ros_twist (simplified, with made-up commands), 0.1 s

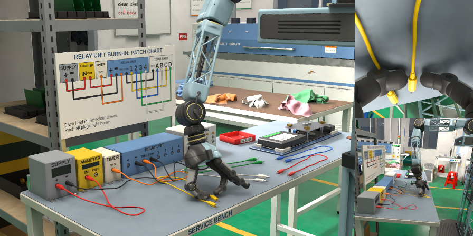R 437 142 7, -33 -5 -94, -18 -98 12, 16, tips 0 -20 157, 30 124 158, 0 18 160, -30 115 165. Base. Camera -629 1091 571, 78 -59 -21, -61 -79 -1

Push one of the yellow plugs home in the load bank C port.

twist: {linear: {x: 0.000, y: 0.000, z: 0.000}, angular: {x: 0.00, y: 0.00, z: 0.00}}
gripper: {position: 0.016}
thumb: {thumb_x: 0.000, thumb_y: 0.000, thumb_z: 0.000}
index: {index_x: 0.000, index_y: 0.000, index_z: 0.000}
middle: {middle_x: 0.000, middle_y: 0.000, middle_z: 0.000}
ring: {ring_x: 0.000, ring_y: 0.000, ring_z: 0.000}
cmd_vel: {linear: {x: 0.000, y: 0.000}, angular: {z: 0.00}}
